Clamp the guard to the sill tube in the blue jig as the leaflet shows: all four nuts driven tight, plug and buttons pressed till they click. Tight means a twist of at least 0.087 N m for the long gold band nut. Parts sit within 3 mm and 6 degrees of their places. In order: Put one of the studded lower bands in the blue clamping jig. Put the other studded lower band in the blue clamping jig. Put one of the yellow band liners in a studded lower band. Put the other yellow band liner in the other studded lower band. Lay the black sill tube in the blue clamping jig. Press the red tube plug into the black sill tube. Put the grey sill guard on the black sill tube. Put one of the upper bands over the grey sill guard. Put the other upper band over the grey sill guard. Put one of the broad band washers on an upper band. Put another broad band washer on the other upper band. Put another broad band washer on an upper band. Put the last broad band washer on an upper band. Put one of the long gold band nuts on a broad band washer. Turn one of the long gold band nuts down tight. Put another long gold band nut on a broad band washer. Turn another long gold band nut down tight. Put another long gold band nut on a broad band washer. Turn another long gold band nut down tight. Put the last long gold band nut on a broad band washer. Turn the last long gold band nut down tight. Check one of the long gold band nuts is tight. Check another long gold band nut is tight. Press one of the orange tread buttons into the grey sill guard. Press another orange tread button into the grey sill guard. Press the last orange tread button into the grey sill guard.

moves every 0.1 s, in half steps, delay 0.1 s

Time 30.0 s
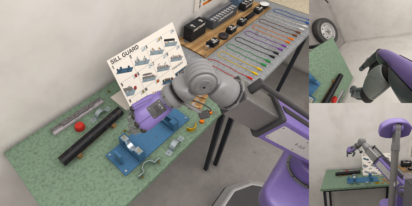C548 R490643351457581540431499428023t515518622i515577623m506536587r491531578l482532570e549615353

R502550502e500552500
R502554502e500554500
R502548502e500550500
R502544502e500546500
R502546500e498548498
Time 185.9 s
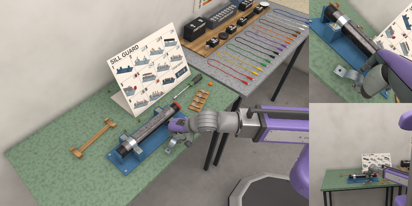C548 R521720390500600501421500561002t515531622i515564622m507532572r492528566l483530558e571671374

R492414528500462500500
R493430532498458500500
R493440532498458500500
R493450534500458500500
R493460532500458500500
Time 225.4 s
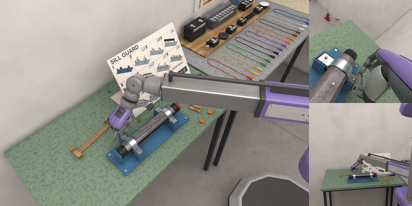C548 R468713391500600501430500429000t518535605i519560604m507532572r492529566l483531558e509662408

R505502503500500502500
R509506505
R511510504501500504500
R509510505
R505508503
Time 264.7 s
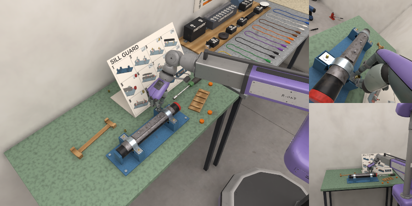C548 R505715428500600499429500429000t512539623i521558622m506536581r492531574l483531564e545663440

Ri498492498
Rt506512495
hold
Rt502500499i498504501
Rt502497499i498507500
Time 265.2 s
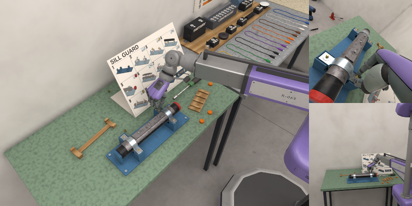C548 R505715428500600499429500429000t515539623i517559622m506535581r492531574l483531564e545663440

Rt500497499i499506500
Rt496499499i504503500
Rt491502500i508499500
Rt489505500i510496500
Rt493506500i507495500
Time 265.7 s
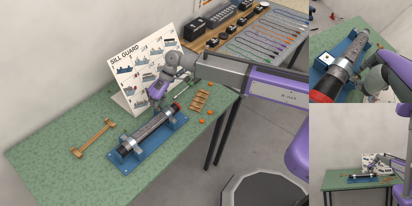C548 R505715428500600499429500429000t510537622i522564622m506535581r492531574l483531564e545663440

Rt499507499i502493499
Rt505511498i497491498
Rt508514497i495490497
Rt508511498i496494499
Rt507510497
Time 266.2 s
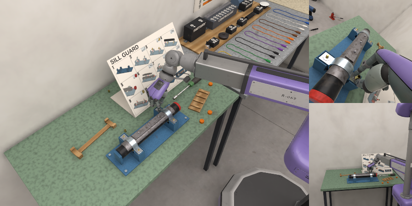C548 R505715428500600499429500429000t509539623i523555621m506537581r492531574l483531564e545663440

Ri498496499
Rt507511495i498495498
Ri497495498
Rt508512495i497494498
Ri497493498
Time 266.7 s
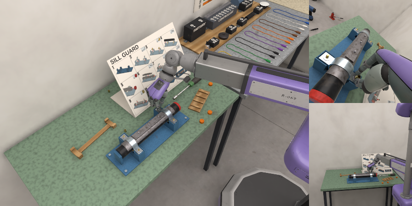C548 R505715428500600499429500429000t512539623i520558622m506536581r492531574l483531564e545663440

Rt506512495
hold
Rt502500499i499502500
Rt501497499i498506500
Rt501497499
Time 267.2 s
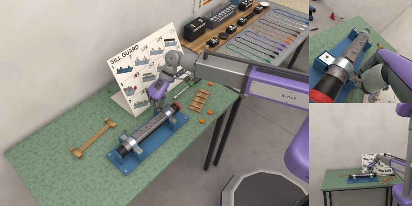C548 R505715428500600499429500429000t516538622i517560622m506535581r492531574l483531564e545663440

Rt498498499i502504500
Rt493500500i507501500
Rt489504500i510497500
Rt490505500i509495500
Rt496507500i503494500
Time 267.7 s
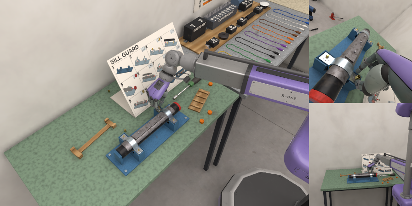C548 R505715428500600499429500429000t508537622i524563622m506535581r492531574l483531564e545663440

Rt503510499i498492499
Rt507513497i495490497
Rt509511497i496493498
hold
Rt507510497i498496499
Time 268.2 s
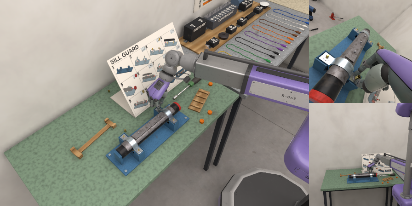C548 R505715428500600499429500429000t509539623i523556621m506537581r492531574l483531564e545663440

Rt507511496i498495498
Rt507511496i497494498
Rt507511495i497493498
Rt507512495
Ri498492498
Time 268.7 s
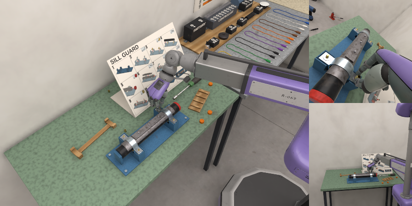C548 R505715428500600499429500429000t513539623i519559622m506536581r492531574l483531564e545663440

hold
Rt502501499i498502500
Rt502499499i499505500
Rt502497499i499506500
Rt500498499i501504500
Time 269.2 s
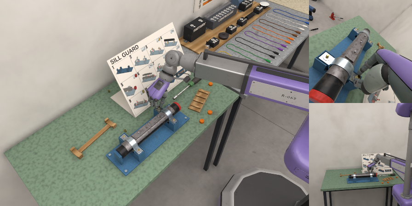C548 R505715428500600499429500429000t516537622i516562622m506535581r492531574l483531564e545663440

Rt495499499i505502500
Rt490502500i509499500
Rt489505500i510496500
Rt494506500i506495500
Rt500508499i500492499
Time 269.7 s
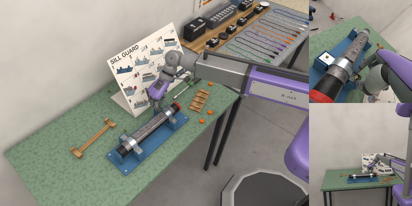C548 R505715428500600499429500429000t507538622i526562622m506535581r492531574l483531564e545663440

Rt506512498i496490498
Rt508514497i495490497
Rt508510498i497495499
hold
Rt507510497i497496499
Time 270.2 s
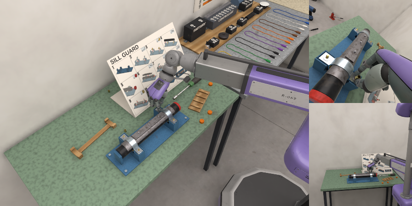C548 R505715428500600499429500429000t510539623i523556621m506537581r492531574l483531564e545663440

Rt507511495i497495498
Rt508512495i497494498
Ri497493498
Rt507512495
hold
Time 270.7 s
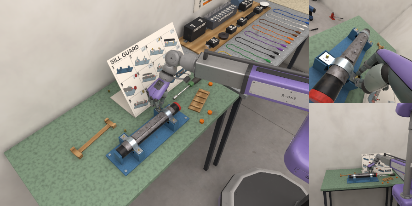C548 R505715428500600499429500429000t514539623i518559622m506536581r492531574l483531564e545663440

hold
Rt501500499i499503500
Rt501497499i499506500
Ri499506500
Rt497498499i503504500
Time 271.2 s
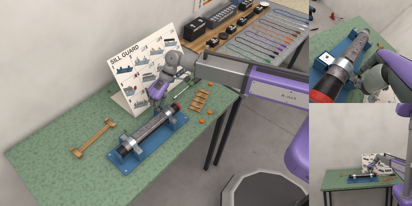C548 R505715428500600499429500429000t516537622i516563622m506535581r492531574l483531564e545663440

Rt492501500i508500500
Rt489504500i510497499
Rt492506500i508495499
Rt497507499i502494499
Rt504510498i497491499
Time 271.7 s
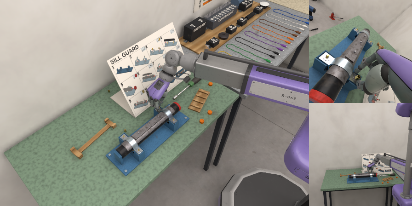C548 R505715428500600499429500429000t506538622i526561622m506536581r492531574l483531564e545663440

Rt507513497i495489498
Rt509511498i497493498
Ri498496499
Rt507510497i498496499
Rt507511496i497495498
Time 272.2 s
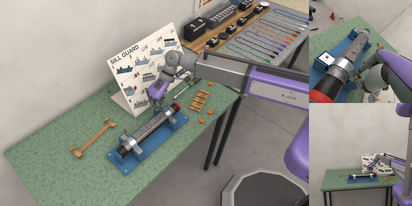C548 R505715428500600499429500429000t510539623i522556621m506536581r492531574l483531564e545663440

Rt508511495
Rt508512495i497493498
hold
Ri498492497
Rt505512495
